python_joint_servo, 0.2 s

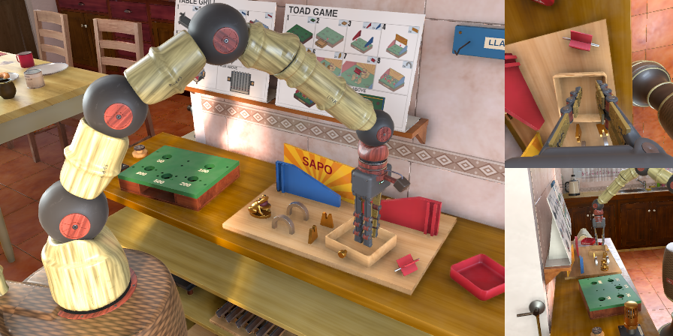R joints 56 30 22 80 0 48 -117, 396 -539 83, 0 0 -100, -87 49 0, 29. Torso joints 159. Base. Camera -698 -598 829, 85 27 -46, 27 -96 -6
arm.servo_j([0.974, 0.520, 0.385, 1.398, -0.001, 0.838, -2.033])
arm.gripper.move(0.029)
torso.move(0.159)
base.move(0.000, 0.000, 0.000)

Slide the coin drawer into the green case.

arm.servo_j([0.978, 0.506, 0.387, 1.411, -0.001, 0.838, -2.037])
